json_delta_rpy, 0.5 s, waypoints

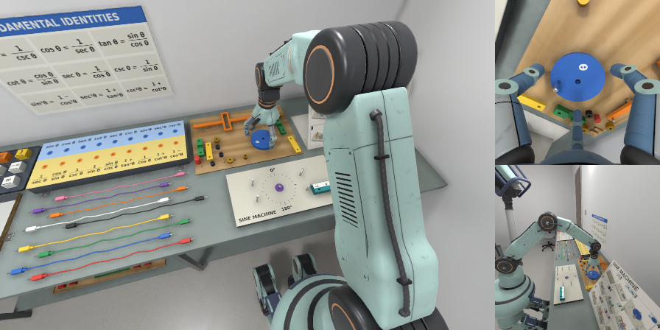R 545 7 45, 0 0 -100, 98 18 0, 109, tips 0 -63 146, 54 31 146, -54 31 147. Base. Camera 45 193 635, 53 -13 -84, -24 -97 0

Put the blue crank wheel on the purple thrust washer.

{"arm": {"position": {"x": 0.2, "y": -0.1, "z": -21.6}, "rotation": {"roll": 0.0, "pitch": -0.1, "yaw": 0.0}, "grip": 0.67, "thumb": {"thumb_x": 0.0, "thumb_y": 8.0, "thumb_z": 0.0}, "index": {"index_x": -6.8, "index_y": -4.1, "index_z": 0.0}, "middle": {"middle_x": 5.4, "middle_y": -2.7, "middle_z": 0.0}}, "base": {"forward": 0.1, "left": 0.0, "turn_left": 0.0}}
